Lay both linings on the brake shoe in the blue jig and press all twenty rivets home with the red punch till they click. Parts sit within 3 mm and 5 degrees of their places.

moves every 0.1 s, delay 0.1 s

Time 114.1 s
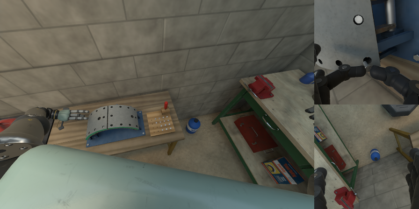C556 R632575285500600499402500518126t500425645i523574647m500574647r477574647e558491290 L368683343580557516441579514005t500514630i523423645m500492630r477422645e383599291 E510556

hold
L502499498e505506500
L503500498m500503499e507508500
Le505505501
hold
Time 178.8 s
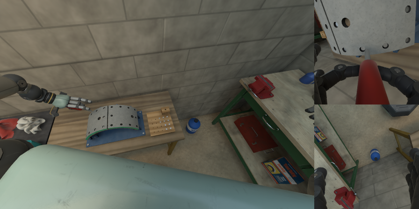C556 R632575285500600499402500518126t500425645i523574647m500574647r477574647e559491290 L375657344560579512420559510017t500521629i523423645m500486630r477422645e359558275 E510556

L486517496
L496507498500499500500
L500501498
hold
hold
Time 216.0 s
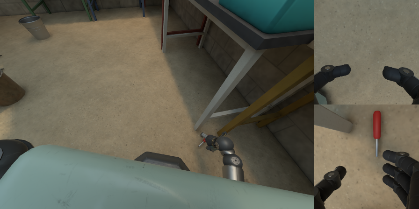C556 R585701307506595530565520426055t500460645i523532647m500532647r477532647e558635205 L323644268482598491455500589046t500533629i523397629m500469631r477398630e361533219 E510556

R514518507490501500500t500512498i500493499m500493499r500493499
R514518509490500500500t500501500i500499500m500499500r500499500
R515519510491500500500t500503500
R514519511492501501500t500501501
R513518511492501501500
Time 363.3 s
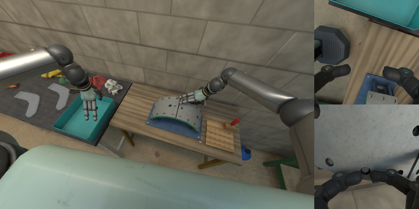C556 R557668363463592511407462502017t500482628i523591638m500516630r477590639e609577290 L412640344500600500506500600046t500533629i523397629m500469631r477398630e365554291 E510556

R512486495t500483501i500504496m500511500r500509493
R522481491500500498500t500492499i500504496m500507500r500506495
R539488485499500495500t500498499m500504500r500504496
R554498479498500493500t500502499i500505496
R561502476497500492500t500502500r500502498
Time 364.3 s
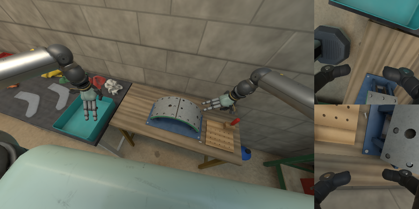C556 R603665346483598505402483504045t500468629i523597634m500530630r477599633e627568273 L412640344500600500506500600046t500533629i523397629m500469631r477398630e365554291 E510556

R559502477498500491500i500504496
R556503478497501491500i500504496
R544503483498501493500r500504496
R529503487499500495500
R514502493
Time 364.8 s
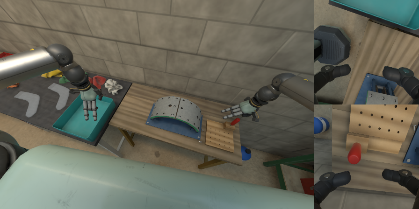C556 R632667336498600501400498505044t500468629i523599633m500530630r477598633e631565267 L412640344500600500506500600046t500533629i523397629m500469631r477398630e365554291 E510556

R504500497r500504496
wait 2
Rr500504496
hold
R499499499
hold
R499499499r500504496
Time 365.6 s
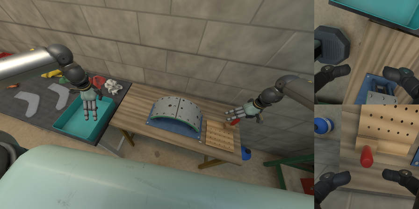C556 R634668334500600500400500505044t500468629i523599633m500530630r477598633e632565266 L412640344500600500506500600046t500533629i523397629m500469631r477398630e365554291 E510556

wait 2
R499508500499500500500
R499517501498500500500r500504496
R500525501498500500500
R500530500
R500536498
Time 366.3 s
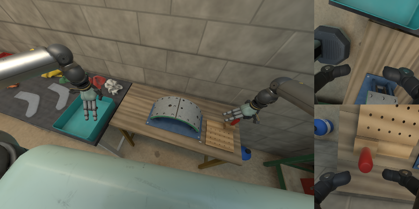C556 R634676335499600498400500505044t500468629i523599633m500530630r477597634e627571272 L412640344500600500506500600046t500533629i523397629m500469631r477398630e365554291 E510556

R500540497
R500534498500500499500r500504496
R500524498
R499512499
hold
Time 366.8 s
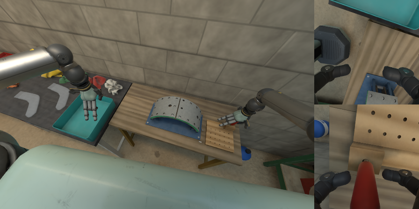C556 R634694334500600497400500505044t500468629i523599633m500530630r477597634e621580276 L412640344500600500506500600046t500533629i523397629m500469631r477398630e365554291 E510556

Rr500504497
hold
hold
Rr500504496
R500501499t500505500m500497500
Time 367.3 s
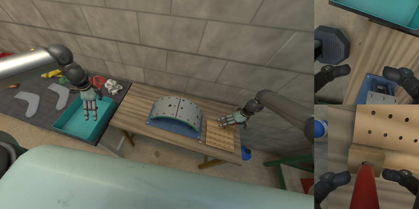C556 R634694335500600497400500505044t500468629i523599633m500530630r477600632e621580276 L412640344500600500506500600046t500533629i523397629m500469631r477398630e365554291 E510556

R500505499t500507500m500495500
R500508499
R500508499m500495500
R500506498t500503500m500495500
Rm500495500
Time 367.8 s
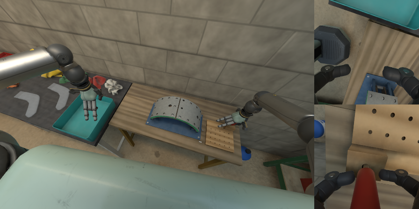C556 R634697335500600498400500505031t500474629i523599633m500524630r477598633e619582277 L412640344500600500506500600046t500533629i523397629m500469631r477398630e365554291 E510556

Rt500502500m500495500
Rt500503500m500495500
Rt500503500m500495500
Rt500504500m500495500
Rt500504500m500501500
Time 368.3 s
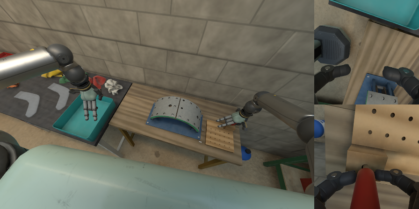C556 R634697335500600498400500505022t500478629i523599633m500518631r477598633e619582277 L412640344500600500506500600046t500533629i523397629m500469631r477398630e365554291 E510556

Rt500500499m500499500
Rt500501499i500503497m500496498r500503497
Rt500503498i500500499m500492496r500501500
Rt500504498i500497503m500491496r500497503
Ri500495504r500495504
Rt500505498i500495503m500491496r500494505
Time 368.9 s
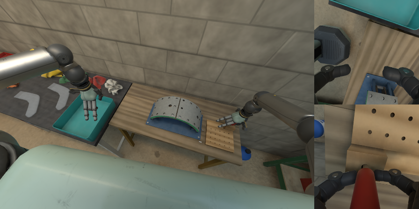C556 R634697335500600498400500505020t500479629i523595636m500517630r477596635e619582277 L412640344500600500506500600046t500533629i523397629m500469631r477398630e365554291 E510556

Ri500495503r500494505
Ri500496503
R501496498i500493504r500497502
R501487498i500494503
R500475499i500497501
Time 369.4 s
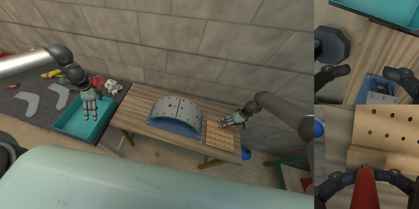C556 R634695335500600497400500505020t500479629i523585642m500516631r477588641e621580276 L412640344500600500506500600046t500533629i523397629m500469631r477398630e365554291 E510556

R499465499i500496502r500501499
R491462503502500506500i500495503e512479494
R475467508505500517500
R462475513508500525500
R457483515509500528500
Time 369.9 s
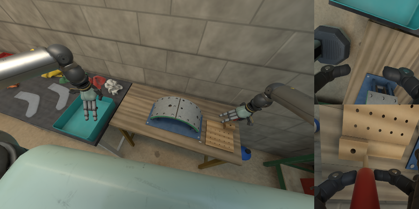C556 R624679339479598505402479504020t500479629i523580645m500516631r477584643e628573271 L412640344500600500506500600046t500533629i523397629m500469631r477398630e365554291 E510556

R455489517510500529500
R454495517510500529500
R454497516510500529500
R456497515509501528500
R463498512508501523500
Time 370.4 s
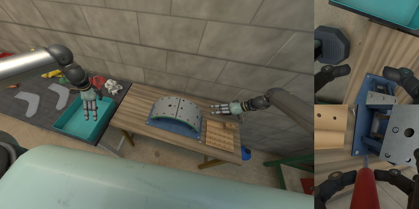C556 R599675348434572520426433497020t500479629i523579645m500516631r477584643e623582272 L412640344500600500506500600046t500533629i523397629m500469631r477398630e365554291 E510556

R472501508506500515500
R483502504503500508500
hold
R499499499
hold
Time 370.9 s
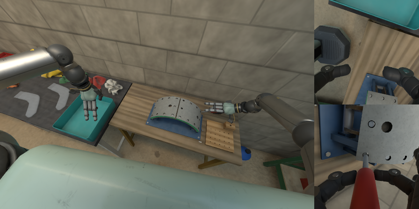C556 R591675351424560523437423494020t500479629i523579645m500516631r477584643e619586275 L412640344500600500506500600046t500533629i523397629m500469631r477398630e365554291 E510556

hold
R497501500
R494503502500499500500
R494504502
R495502501
R494503500
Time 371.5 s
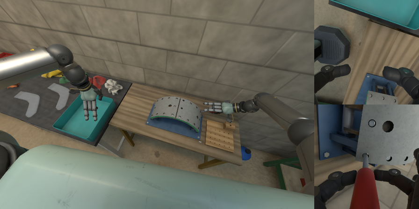C556 R589677352423560523437423493020t500479629i523579645m500516631r477584643e616587277 L412640344500600500506500600046t500533629i523397629m500469631r477398630e365554291 E510556

R491505500
R488507500
R486508499
R485508499
R488506499
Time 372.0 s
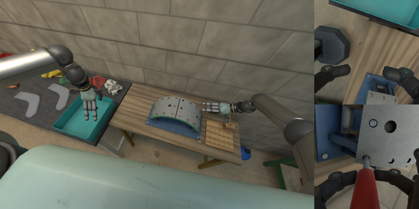C556 R586679354424560524437423493019t500480628i523579645m500517630r477584643e614589278 L411640344500600500506500600046t500533629i523397629m500469631r477398630e365554292 E510556

R494501499
R501495498
R507492496
R510490494
R506491486
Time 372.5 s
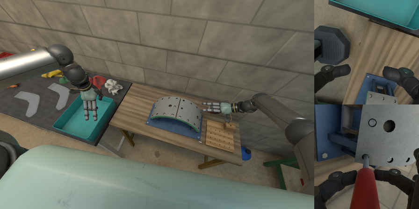C556 R589677352424560523437423493020t500479629i523579645m500517631r477584643e617587276 L412641344500600500506500600046t500533629i523397629m500469631r477398630e366554290 E510556

R499494477
R494497468499500500500
R491498465
R491498470
R492498480
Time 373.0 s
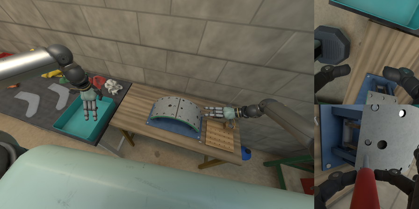C556 R587675339424561522437423494020t500479629i523579645m500517631r477584643e628588258 L411640344500600500506500600046t500533629i523397629m500469631r477398630e365554291 E510556

R495499490
hold
hold
hold
hold
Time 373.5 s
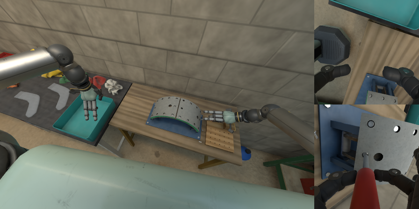C556 R585675335424560522437423494020t500479629i523579645m500517631r477584643e629588255 L412641344500600500506500600046t500533629i523397629m500469631r477398630e365554291 E510556

R500498498
R499500499
R497503501
R495505502
R495504501
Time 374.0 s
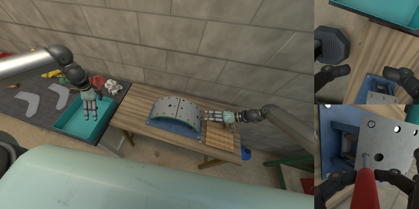C556 R585676336423560522437422494020t500479629i523579645m500517631r477584643e628589256 L412640344500600500506500600046t500533629i523397629m500469631r477398630e365554291 E510556

R495503500
R493504500
R490506500501500499500
R487507500
R485508500
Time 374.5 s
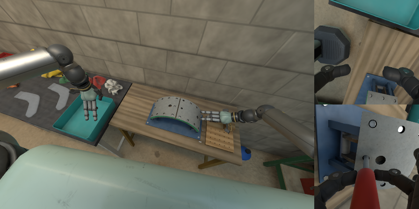C556 R582678337424561523436423493019t500480628i523579645m500517631r477584643e627591257 L412640344500600500506500600046t500533629i523397629m500469631r477398630e365554291 E510556

hold
R491504500
R498498499
R504493497
R509490496
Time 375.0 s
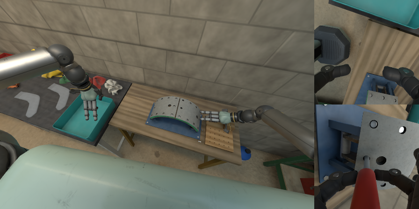C556 R582678337424561523437423493019t500480629i523579645m500517631r477584643e627590256 L411641344500600500506500600046t500533629i523397629m500469631r477398630e365554291 E510556

R509490491
R504493483
R498497474
R493498467
R491498467e511492474
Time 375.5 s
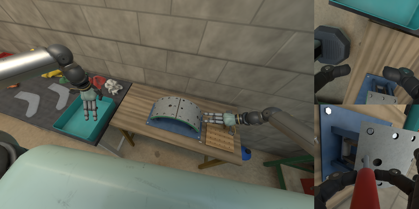C556 R584675328424561523436423493019t500480629i523579645m500517631r477584643e633587246 L411640344500600500506500600046t500533629i523397629m500469631r477398630e365554291 E510556

R492498475e508492482
R494499485
hold
hold
hold
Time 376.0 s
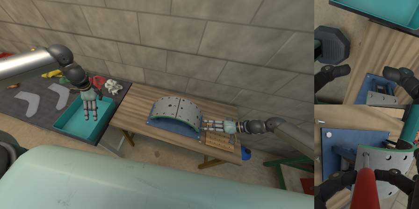C556 R581675320424561523436423493019t500480629i523579645m500517631r477584643e635585240 L412640344500600500506500600046t500533629i523397629m500469631r477398630e365554291 E510556

hold
R495503499
R491507500
R490507501500500499500
R490506502
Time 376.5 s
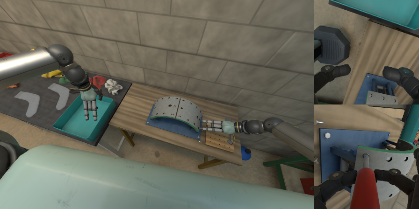C556 R578677320424561523437423493019t500480629i523579645m500517631r477584643e634587241 L412640344500600500506500600046t500533629i523397629m500469631r477398630e365554291 E510556

R488507501
R486508500
R486507499
R488506499
R495501499
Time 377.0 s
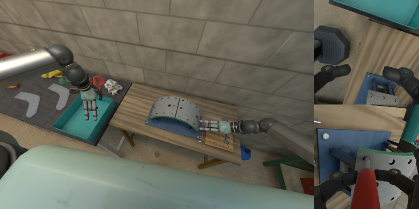C556 R575679322424561524436423493019t500480628i523579645m500517631r477584643e632588243 L411640344500600500506500600046t500533629i523397629m500469631r477398630e364554293 E510556

R502496498
R508492497
R510489496499500499500
R503484497499500496500
R492480501498500493500
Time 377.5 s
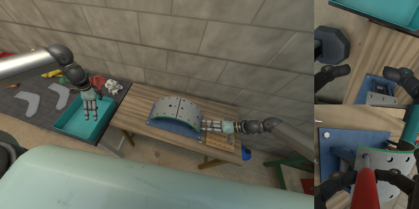C556 R580675319425562522435424494019t500480629i523579645m500517631r477584643e636584239 L412641344500600500506500600046t500533629i523397629m500469631r477398630e366554291 E510556

R482474505496500489500
R476470507495500486500
R478474506496500488500
R484482505498500492500
R492491502499500496500
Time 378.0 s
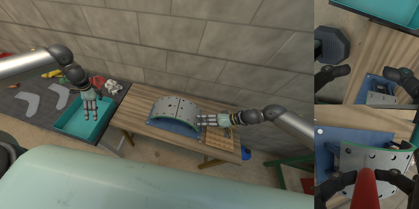C556 R570663323439577518422438499019t500480629i523579645m500517631r477584643e637580243 L412641344500600500506500600046t500533629i523397629m500469631r477398630e366554291 E510556

hold
R500499498500499500500
hold
R500499499500500500500
R499500499
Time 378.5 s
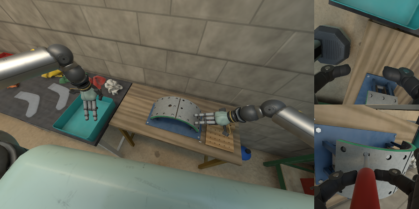C556 R569661323440578517420440498019t500480629i523579645m500517631r477584643e636580244 L412640344500600500506500600046t500533629i523397629m500469631r477398630e365554291 E510556

R496504500
R493509501
R492510501
R492508501
R490509500
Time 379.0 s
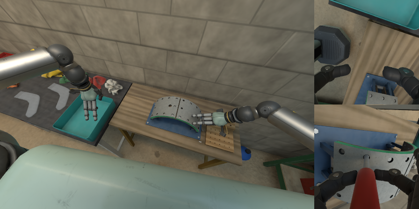C556 R566665324440578517420440499019t500480629i523579645m500517631r477584643e635583246 L412640344500600500506500600046t500533629i523397629m500469631r477398630e365554291 E510556

R488511499
R488511499
R490509499
R495503499
R502496498
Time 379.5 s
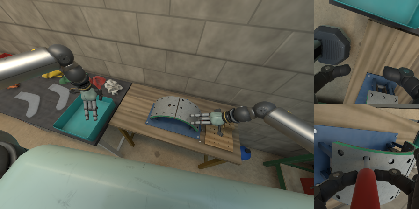C556 R565666326440578518420440498019t500480628i523579645m500516631r477584643e633584248 L411640345500600500506500600046t500533629i523397629m500469631r477398630e365554293 E510556

R506491497
R507487497500500499500
R499484499499500496500
R488483502498500492500
R476481506496500488500
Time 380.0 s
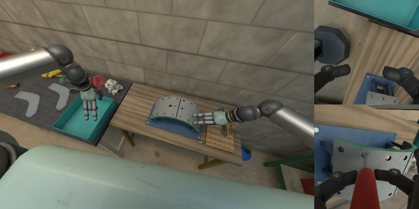C556 R566660324444581516418443499019t500480629i523579645m500517631r477584643e635581248 L412640344500600500506500600046t500533629i523397629m500469631r477398630e365554291 E510556

R469479509495500486500
R473482509497500488500e484499539
R481487506498500492500
R491493501499500496500
R498497498
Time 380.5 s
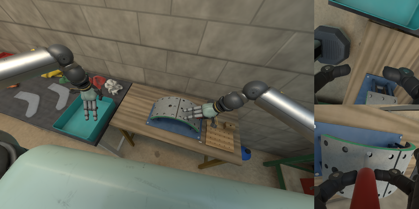C556 R554652328460591511408460502019t500480629i523579645m500517631r477584643e629581263 L412641344500600500506500600046t500533629i523397629m500469631r477398630e366554291 E510556

R501499497500500500500
hold
R500500500
R497505501
R495509501
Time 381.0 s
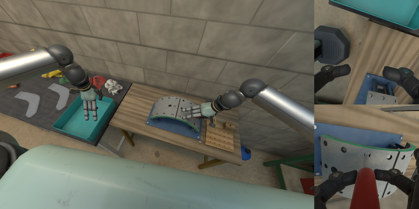C556 R554653328461591511408460502019t500480629i523579645m500517631r477584643e628582264 L412641344500600500506500600046t500533629i523397629m500469631r477398630e365554291 E510556

R494511500
R495510499
R493512498
R491514497
R492514497
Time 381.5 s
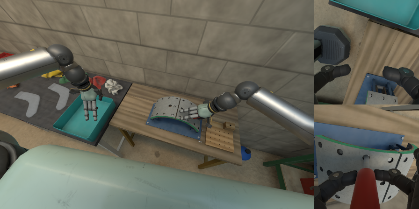C556 R551657330461591512408460502019t500480628i523579645m500516631r477584643e626584266 L412641344500600500506500600046t500533629i523397629m500469631r477398630e365554292 E510556

R494513497
R498506498
R503498498
R505491497
R504486497
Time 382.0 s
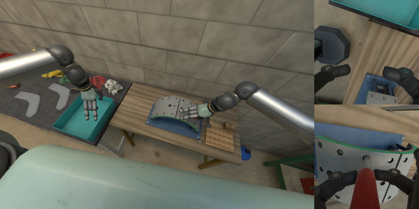C556 R552656329461591511408461502019t500479629i523579645m500516631r477584643e627583264 L412641344500600500506500600046t500533629i523397629m500469631r477398630e366554291 E510556

R496485499499500496500e496489516
R485487503497500492500e485486534
R471488509496500489500e472482550
R464487512496500487500e461475558
R470490510497500488500e463474549
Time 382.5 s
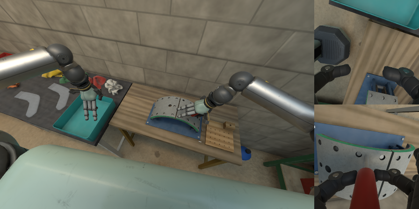C556 R544649332472596507404472504019t500479629i523579645m500516631r477584643e617574284 L412640344500600500506500600046t500533629i523397629m500469631r477398630e365554292 E510556

R479493506498500491500e470478535
R491496500499500495500e483488518
hold
R503499497
hold
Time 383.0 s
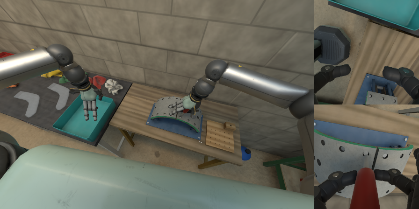C556 R537647333484599504401483504019t500479629i523579645m500516631r477584643e610569292 L412640344500600500506500600046t500533629i523397629m500469631r477398630e366554291 E510556

hold
hold
R499500499
hold
hold
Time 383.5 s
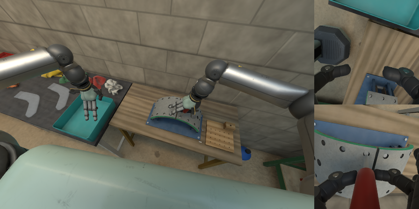C556 R537647334483599504402483504019t500479629i523579645m500516631r477584643e610569292 L412641344500600500506500600046t500533629i523397629m500469631r477398630e366554291 E510556

hold
hold
hold
R500505499
R499510499500500501500e498499502
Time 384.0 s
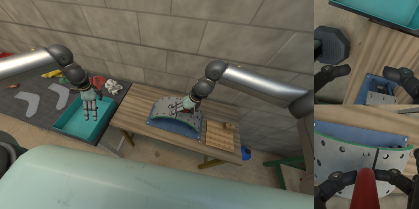C556 R537648334483598505402483504019t500479629i523579645m500516631r477584643e610569292 L412641344500600500506500600046t500533629i523397629m500469631r477398630e366554291 E510556

R499512499e499496502
R499510499e497498503
R497512498500500500500e495499504
R495516496e494498505
R496516496e495499504
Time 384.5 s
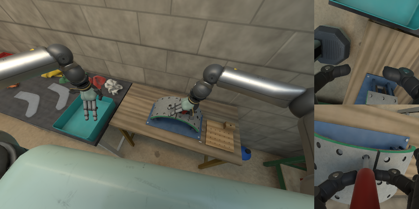C556 R535652335483598505402483504019t500479628i523579645m500515631r477584643e609566294 L412640344500600500506500600046t500533629i523397629m500469631r477398630e365554292 E510556

R498514497e497506501
R501506498e501502499
R504498499e504491499
R505491499e505485499
R506484499e504486499
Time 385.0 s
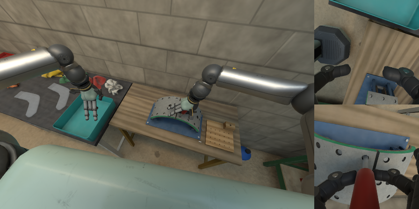C556 R536651334483598504402483504019t500479629i523579645m500516631r477584643e609561294 L412641344500600500506500600046t500533629i523397629m500469631r477398630e366554291 E510556

R513479505501500503500e511487493
R523481515502500505500
R536487530503500508500
R545494541503500511500
R549507545503500512500
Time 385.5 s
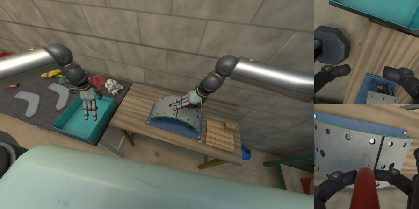C556 R548643344474596507404474504019t500479629i523579645m500516631r477584643e618558287 L412640344500600500506500600046t500533629i523397629m500469631r477398630e366553291 E510556

R545517541504500511500
R531520528503500507500
R516517516502500504500
R504510506
hold
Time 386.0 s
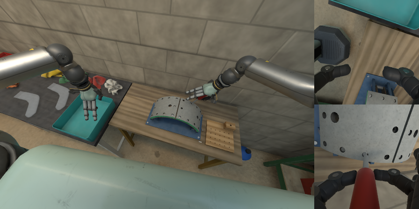C556 R564652360460591511408460502019t500479629i523579645m500516631r477584643e618563285 L412640343500600500506500600046t500533629i523397629m500469631r477398630e365553290 E510556

hold
hold
hold
hold
R501499498
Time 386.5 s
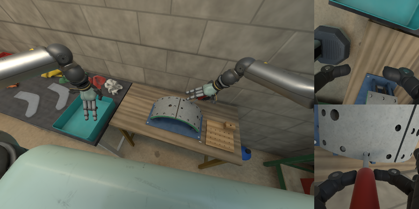C556 R564652361460591511408460502019t500479629i523579645m500516631r477584643e618563286 L412640344500600500506500600046t500533629i523397629m500469631r477398630e365553291 E510556

R501498498
R501498498
hold
hold
R498504499
R495510499
